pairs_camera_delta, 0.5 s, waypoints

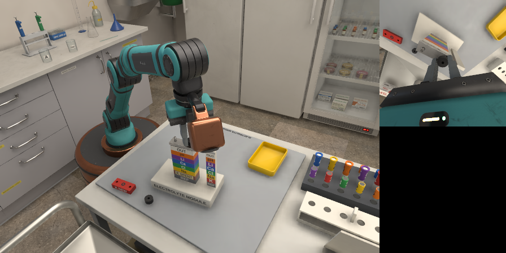R 5 35 728, 6 81 58, 96 -21 19, 24. Camera 649, -7 -81 -58

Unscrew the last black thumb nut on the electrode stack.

position x=+0 y=+0 z=-1 rotation rx=-4.4 ry=-52.6 rz=-38.2 grip=-24
